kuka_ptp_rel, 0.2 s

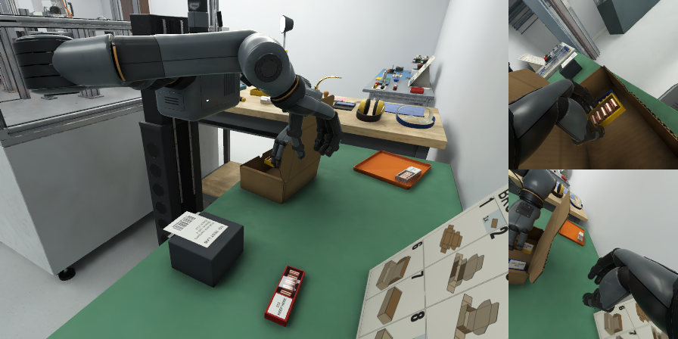R joints 28 94 -18 124 110 -51 -17, 523 -238 1054, 9 11 -99, 59 80 14, 28, tips 17 24 124, 26 69 125, 6 69 125, -15 69 121. L joints 38 54 -53 134 79 -62 -23, 369 -3 891, -2 -5 -100, 14 99 -5, 35, tips 17 -21 123, 26 -73 124, 6 -73 125, -15 -69 120. Torso joints 637. Base. Camera 674 -783 1275, -42 79 -44, 88 48 3

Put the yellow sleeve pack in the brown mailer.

R: GRIP(28.6)
L: PTP_REL {A1 -1.92, A2 -1.16, A3 -2.69, A4 -2.23, A5 -3.00, A6 1.94, A7 -2.04}
L: GRIP(20.8)
